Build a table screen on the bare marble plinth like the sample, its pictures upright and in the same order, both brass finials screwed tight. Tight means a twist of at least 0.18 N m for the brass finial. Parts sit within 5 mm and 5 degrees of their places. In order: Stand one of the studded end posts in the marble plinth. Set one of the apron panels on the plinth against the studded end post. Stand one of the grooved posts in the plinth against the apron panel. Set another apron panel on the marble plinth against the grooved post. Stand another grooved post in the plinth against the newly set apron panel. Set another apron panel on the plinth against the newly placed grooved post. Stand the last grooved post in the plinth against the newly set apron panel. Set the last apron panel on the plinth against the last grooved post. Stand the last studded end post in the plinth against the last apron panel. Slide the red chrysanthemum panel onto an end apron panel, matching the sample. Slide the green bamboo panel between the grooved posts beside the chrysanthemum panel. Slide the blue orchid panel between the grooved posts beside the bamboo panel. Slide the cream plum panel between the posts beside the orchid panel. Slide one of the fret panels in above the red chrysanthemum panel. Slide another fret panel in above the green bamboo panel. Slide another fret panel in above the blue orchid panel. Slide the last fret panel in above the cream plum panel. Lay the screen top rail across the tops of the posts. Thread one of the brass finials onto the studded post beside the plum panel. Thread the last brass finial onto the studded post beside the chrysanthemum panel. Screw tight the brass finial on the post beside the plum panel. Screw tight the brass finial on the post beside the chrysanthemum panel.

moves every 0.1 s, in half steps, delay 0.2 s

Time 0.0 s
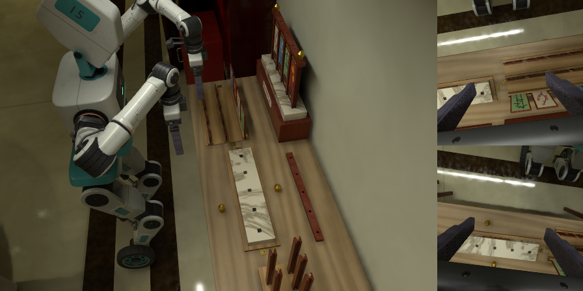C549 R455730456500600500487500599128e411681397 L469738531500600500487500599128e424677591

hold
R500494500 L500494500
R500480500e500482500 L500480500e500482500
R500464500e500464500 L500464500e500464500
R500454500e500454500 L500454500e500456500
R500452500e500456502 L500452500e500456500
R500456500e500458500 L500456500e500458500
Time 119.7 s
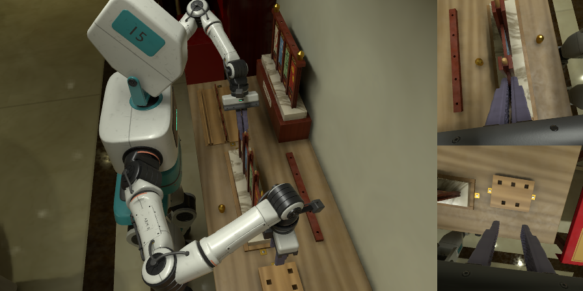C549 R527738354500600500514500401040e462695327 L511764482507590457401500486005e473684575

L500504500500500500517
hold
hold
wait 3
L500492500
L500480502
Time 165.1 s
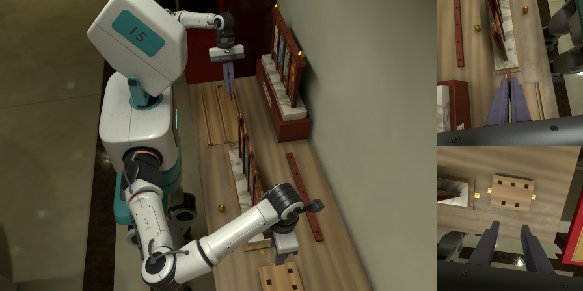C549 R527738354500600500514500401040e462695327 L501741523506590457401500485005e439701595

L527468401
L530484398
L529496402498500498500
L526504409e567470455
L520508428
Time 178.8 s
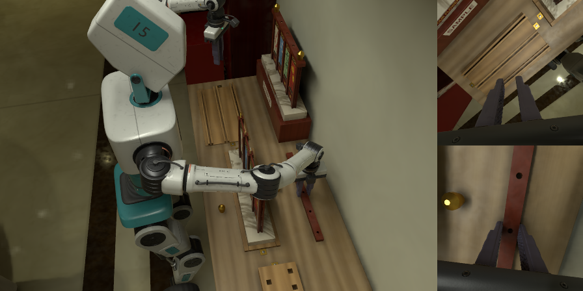C549 R569818453500600500599500514028e522722402 L489734565500600500457500410022e424689594

R500482500
R496458499
R488434500
R476414500
R463406502
R457402501
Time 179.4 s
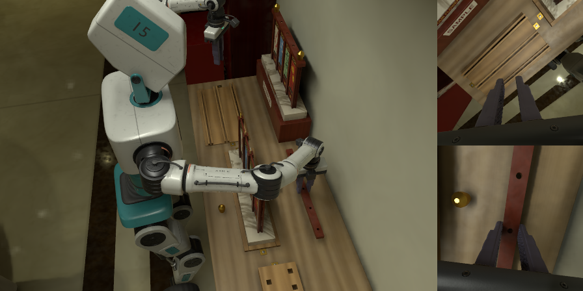C549 R568810453500600500599500514028e523716398 L489734565500600500457500410022e424689594

R453402500
R453402502e491440472
R455402502
R455400500
R455402500
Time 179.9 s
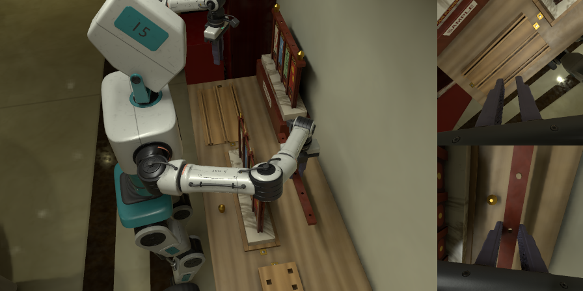C549 R556781453500600500599500515028e521697387 L489734565499600500457500410022e424689594

R455402502
R453402502
R449406501
R441416502e480454486
R433434501e480458486
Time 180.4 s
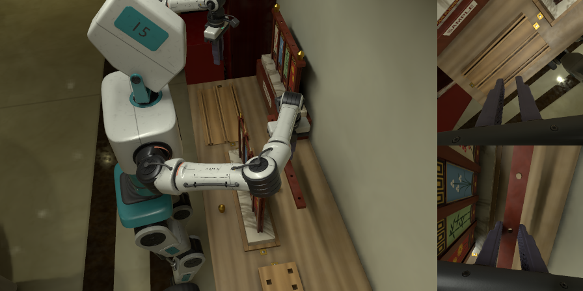C549 R543754454500600500599500514028e517685383 L489734565499600500457500410022e424689594

R427456502
R435476501
R453490502
R473496502
hold
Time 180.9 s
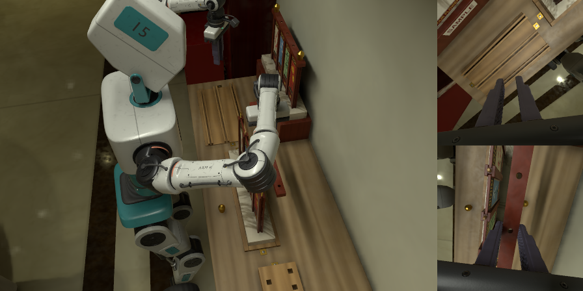C549 R526741454500600500599500515028e513678380 L489734565500600500457500410022e424689594

hold
hold
hold
R500500500
R500500502
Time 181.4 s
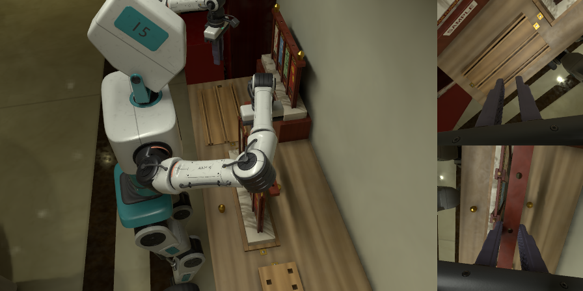C549 R524741454500600500599500515028e513678380 L489734565500600501457500410022e424689594

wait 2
R500500500
hold
R498500500
R492500499
R484500497
R474498496
R466500496
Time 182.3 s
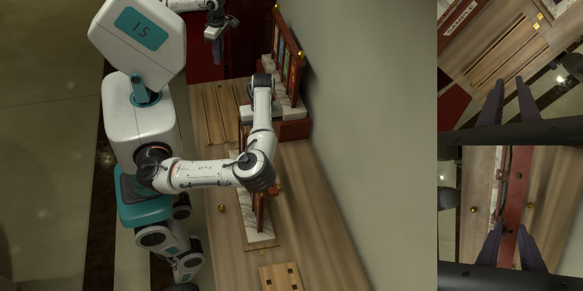C549 R522741454500600500599500514028e513678380 L489734565500600500457500410022e424689594

R468500497
R478500496
R490502498
R498506500
R500510500
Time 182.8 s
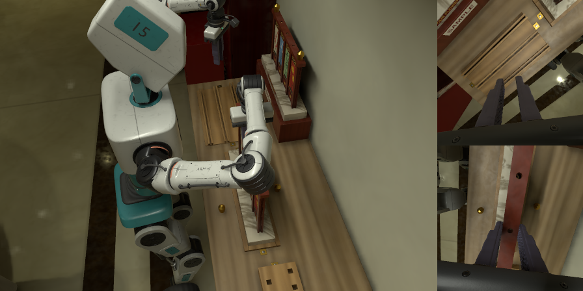C549 R515742453500600500599500515028e512677378 L489734565500600500457500410022e424689594

R500512500
R500512500
R500510500
hold
hold
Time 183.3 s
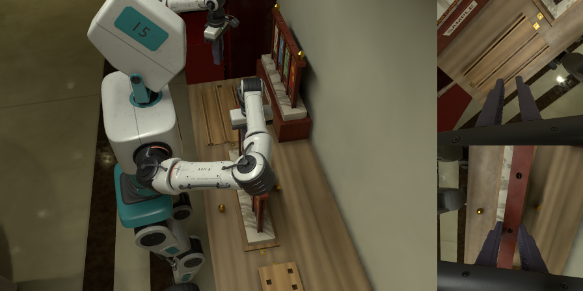C549 R516745453500600500599500515028e512678378 L489734565500600500457500410022e424689594

hold
R500504500
R500510500
R500512500
R500512500
R500512500
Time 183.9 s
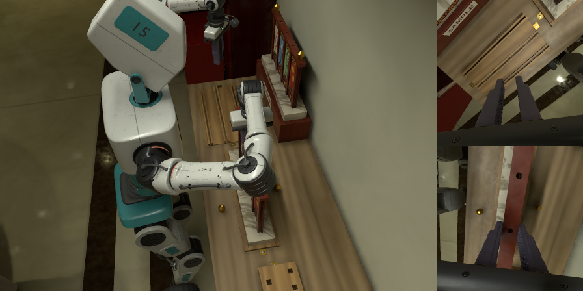C549 R516747453500600500599500515028e513679378 L489734565500600500457500410022e424689594

R500512500e500500498
R500510500e500500500
R500508500
hold
hold
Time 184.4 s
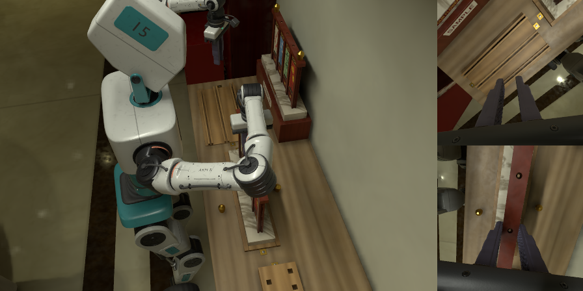C549 R516749453500600500599500515028e513680378 L489734565500600501457500410022e424689594

R500502500500500500518
hold
hold
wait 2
R500488500
R504474501
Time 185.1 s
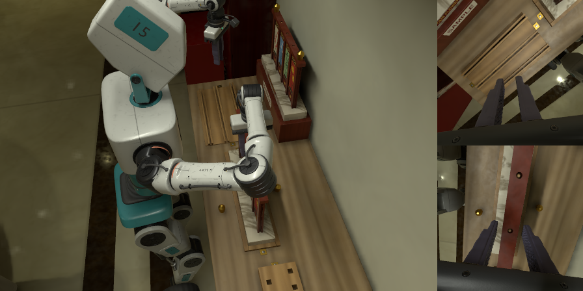C549 R516750453500600500599500515046e513680378 L489734565500600500457500410022e424689594

R520454503500496500500
R539444507500492500500
R569452514500488500500
R588472517500484500500e509498532
R586510517500480500500e515512531
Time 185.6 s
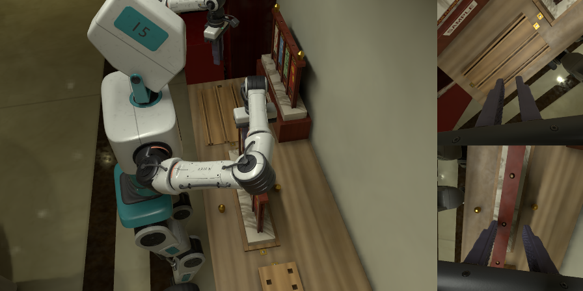C549 R522740454500600500598500519046e513678381 L489734565500600501457500410022e424689594

R573546514500478498500e518528525
R545580508500478498500e518540511
R522598504500480498500e516544501
R512606502500482498500
R510608502500482498500
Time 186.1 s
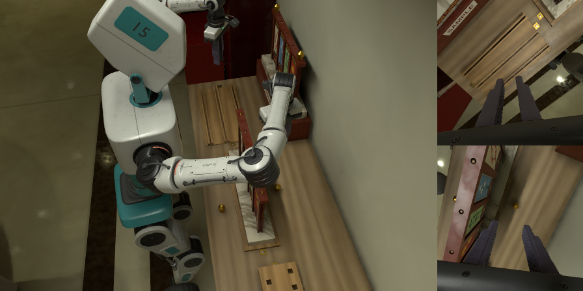C549 R540750458499600500593501537046e518685386 L489734565500600501457500410022e424689594

R510608502500480500500
R510606502500480500500
R510606502502482500500
R510604502502482498500
R508596501500484498500e506542513
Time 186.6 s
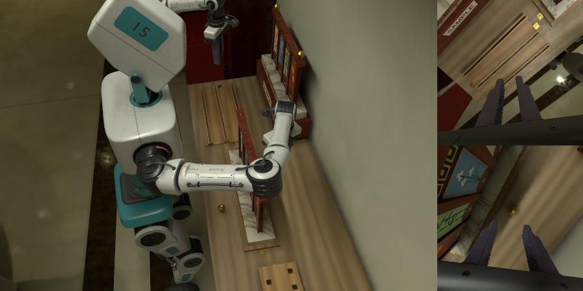C549 R543779458499600500585501553046e521700388 L489734565500600501457500410022e424689594

R506584501500488500500e504536513
R504560501500494500500e503530509
R502538500e501518504
R502516500500500498500
R500504500
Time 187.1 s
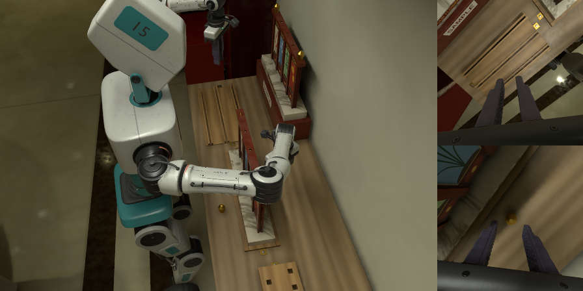C549 R544800458499600500579501562046e522709391 L489734565500600500457500410022e424689594

hold
hold
R500508502
R500518502
R498534502
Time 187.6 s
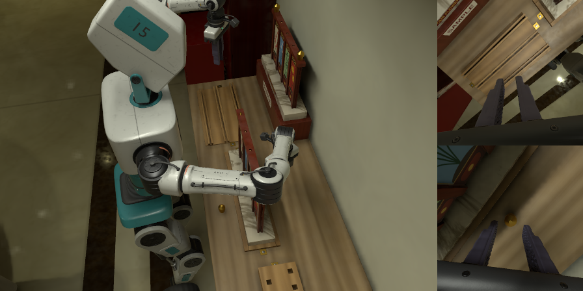C549 R544802458500600500579500562046e522710391 L489734565500600500457500410022e424689594

R498546502
R500552502
R500548502
R500536500
R500524500
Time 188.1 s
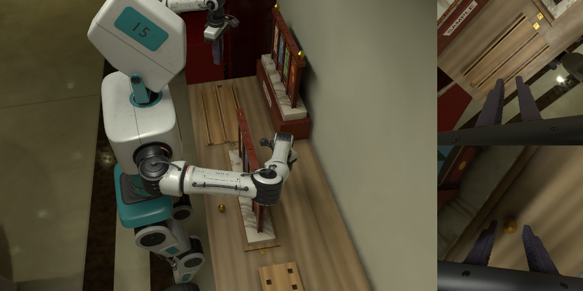C549 R544813459499600500579501562046e522716394 L489734565500600501457500410022e424689594

R500512500
R500504500
hold
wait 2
R500500500500500500460
R500500500500500500460
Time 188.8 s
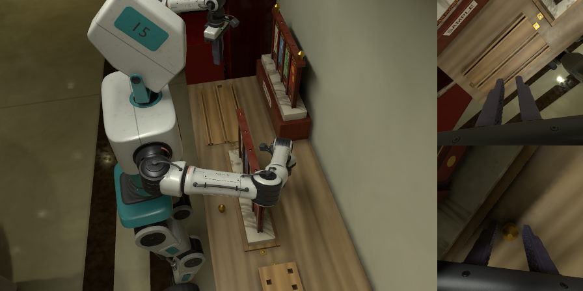C549 R544818459500600500579500562046e522718394 L489734565500600500457500410022e424689594

R500500500500500500460
hold
R500500500500500500473
hold
R500498500
R500486500
R500470500
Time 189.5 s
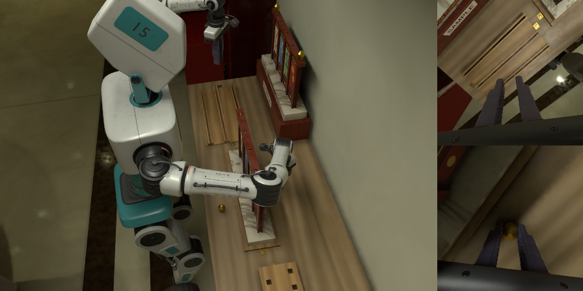C549 R544818459500600500579500562027e522718394 L489734565500600500457500410022e424689594

R500446500
R500422500
R500402500
R500396500500498502500e497442483
R500398502500490502500
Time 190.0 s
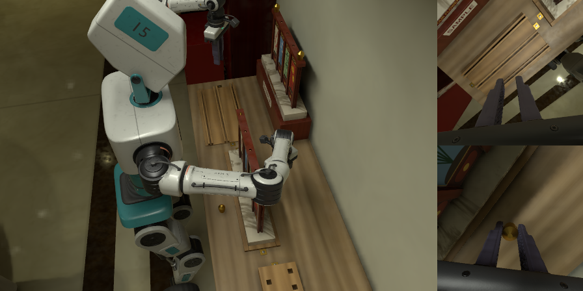C549 R544804459500600500579500562027e522712392 L489734565500600500457500410022e424689594

R500404500500482500500
R500414500500474500500
R500418500500468500500
R500420500500464500500
R500420500500462500500
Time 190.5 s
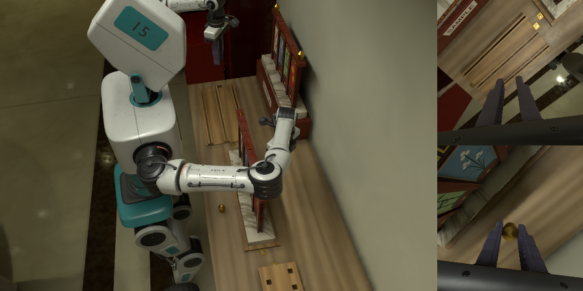C549 R544775459500600501566500576027e521697388 L489734565500600500457500410022e424689594

R500420500498462502500
R500420500498464502500
R500422500500464500500e491464505
R500422500500464500500
R500420500500464500500
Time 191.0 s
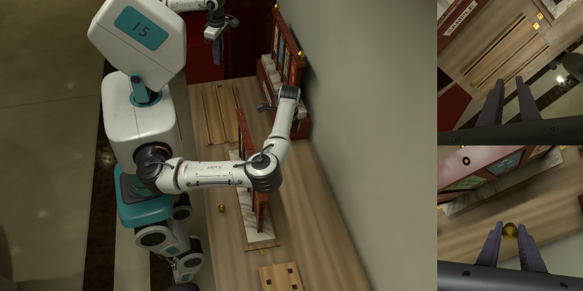C549 R544756459499600500539500592027e520691388 L489734565500600500457500410022e424689594

R500422502500462500500
R495428507500462500500
R489436514500464500500
R482450523500464500500
R476462532500464500500
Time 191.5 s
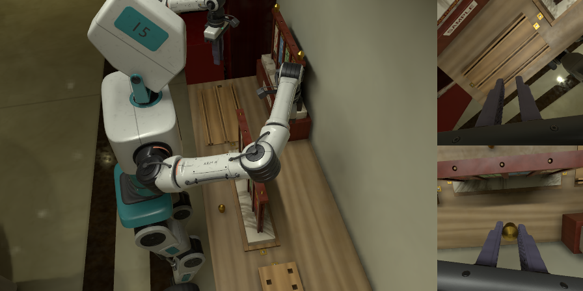C549 R543735460499600500504500600027e517682390 L489734565500600501457500410022e424689594

R468476543500464500500
R461486552500464500500
R455494559500464500500e496486548
R453498563500464500500
R452500565500462498500
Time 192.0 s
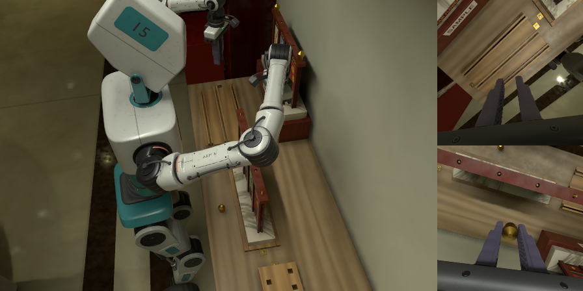C549 R534727473499600500467500594027e517678402 L489734565500600501457500410022e424689594

R452500565500462500500
R453500563500464500500
R453500563502464500500
R455504559502464500500
R458508556500464500500
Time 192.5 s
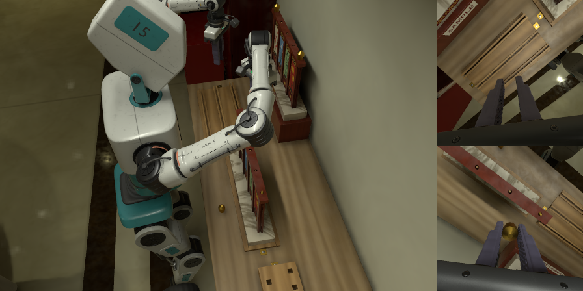C549 R522727489500600499439501579027e515677415 L489734565499600501457500410022e424689594

R466520547500464500500
R471532538502464500500
R481542525502466500500
R489544514500470500500
R495536507500478500500
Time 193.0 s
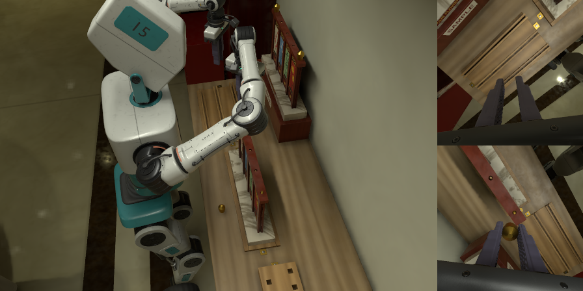C549 R512733502500600500416500554027e513680428 L489734565500600501457500410022e424689594

R497524504500486500500
R500512500
R500504500
hold
hold
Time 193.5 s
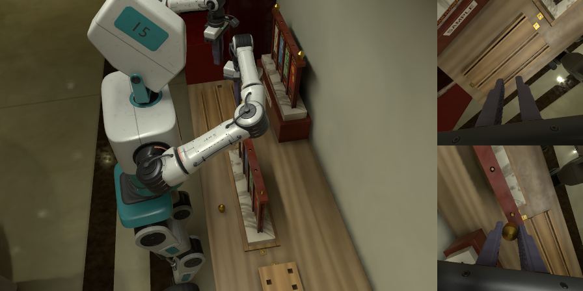C549 R511740503500600499409500541027e514684429 L489734565500600500457500410022e424689594

R496500489
R489504480
R488504476e506494475
R490504478
R492506486
R497508495
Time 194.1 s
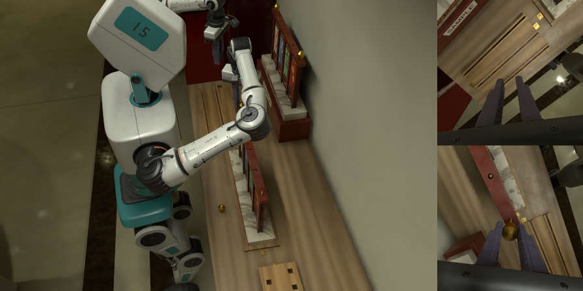C549 R509741499500600500409500541027e516684425 L489734565500600500457500410022e424689594

R500510500
R500510500
R500510500
R500508500
hold
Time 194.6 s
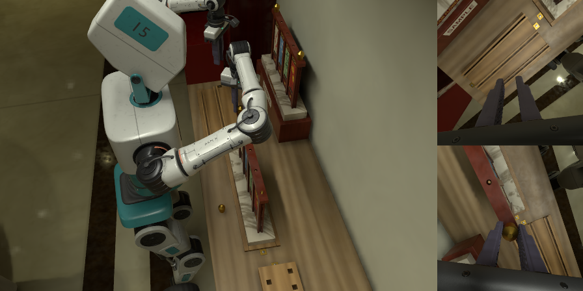C549 R509744498500600499409500541027e516685424 L489734565500600500457500410022e424689594

hold
R500502500500544500500
R500504500500590500500
R500504500500606500500
R500504500500608500500e492478497
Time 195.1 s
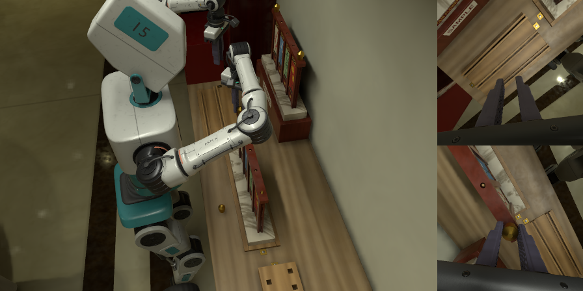C549 R509744498500600499420500560027e516685424 L489734565500600501457500410022e424689594

R500504500500608500500
R500504500500608500500
R500504500500608500500
R500504500500608500500
R500504500500608500500e488474498
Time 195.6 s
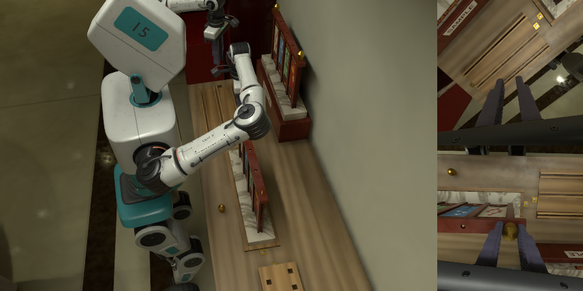C549 R509744498500600500508500600027e514679423 L489734565500600501457500410022e424689594

R500504500500608500500
R500504500500608500500
R500504500500608500500
R500504500500608500500
R500504500500608500500e481470503
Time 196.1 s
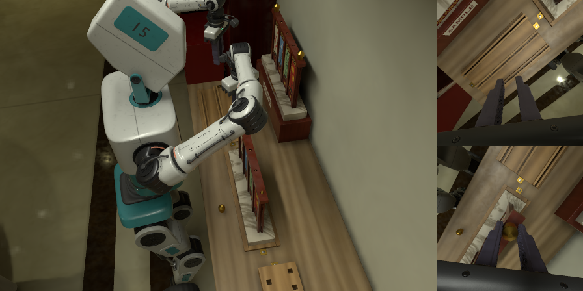C549 R509744498500600500593500537027e511672423 L489734565500600501457500410022e424689594

R500504500500608500500
R500504500498608500500
R500504500498608500500
R500504500500608500500e474468508
R500504498500608500500
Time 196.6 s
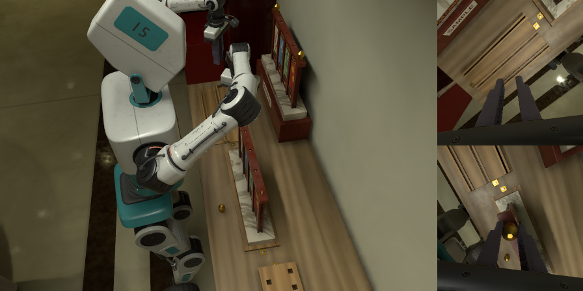C549 R509744498500600500581500441027e506665424 L489734565500600501457500410022e424689594

R500504500500608500500
R500504500498608500500
R500504500498608500500
R500504500500608500500
R500504498500608500500e458472517
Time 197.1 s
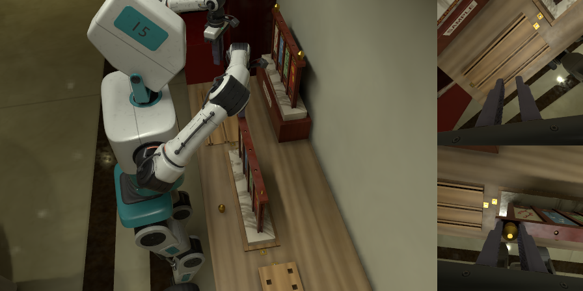C549 R509744498500600500493500400027e498657426 L489734565500600501457500410022e424689594

R500504500498608500500
R500504500498602500500e469482517
R500504500498564500500
R500502498500522500500
hold
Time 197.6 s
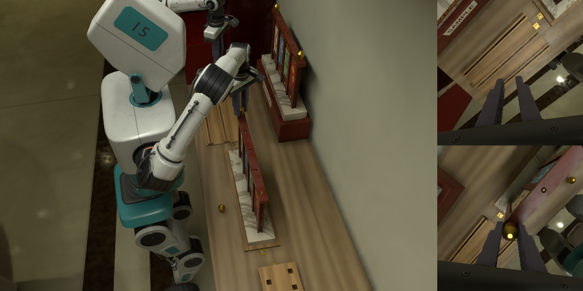C549 R509744498500600500420500440027e490652430 L489734565500600500457500410022e424689594

hold
R500504500498500500517
hold
hold
hold
